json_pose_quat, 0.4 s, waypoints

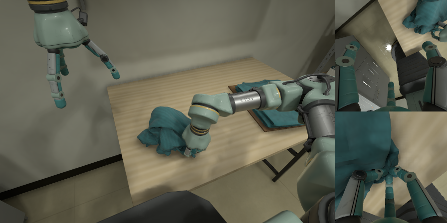R 385 -249 21, 9 0 -100, -100 0 -9, 6, tips 0 -17 143, 8 -3 147, -7 -2 146. L 496 32 336, 0 0 -100, 0 -100 0, 142, tips 0 82 147, 71 -41 147, -71 -41 147. Base. Head -22 42. Camera 102 -33 548, 68 -28 -68, -38 -92 0
{"right": {"position": [0.385, -0.249, 0.021], "rotation": [0.033, -0.706, 0.707, -0.030], "gripper": 0.006, "thumb": [0.000, -0.017, 0.143], "index": [0.008, -0.003, 0.147], "middle": [-0.007, -0.002, 0.146]}, "left": {"position": [0.496, 0.032, 0.336], "rotation": [0.001, -1.000, 0.000, 0.001], "gripper": 0.142, "thumb": [0.000, 0.082, 0.147], "index": [0.071, -0.041, 0.147], "middle": [-0.071, -0.041, 0.147]}, "base": [0.000, 0.000, 0.000], "head": [-0.391, 0.741]}

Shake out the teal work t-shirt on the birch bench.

{"right": {"position": [0.384, -0.249, 0.052], "rotation": [0.033, -0.706, 0.707, -0.032], "gripper": 0.040, "thumb": [0.000, 0.006, 0.129], "index": [-0.035, -0.020, 0.105], "middle": [0.032, -0.019, 0.107]}, "left": {"position": [0.496, 0.032, 0.337], "rotation": [0.000, -1.000, 0.000, 0.000]}}
